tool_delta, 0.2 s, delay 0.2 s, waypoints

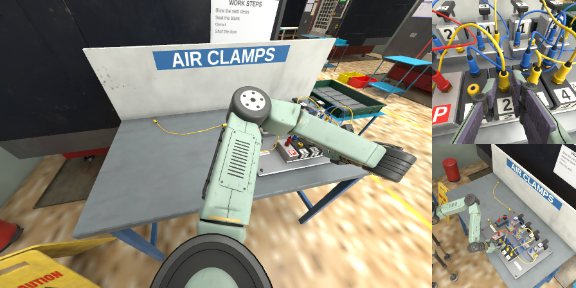R 406 404 429, -4 52 86, 100 0 4, 23. Base. Head -4 44. Camera 491, 0 69 72, 100 0 0

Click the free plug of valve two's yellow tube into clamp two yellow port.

R508500449499500500500 B500500500
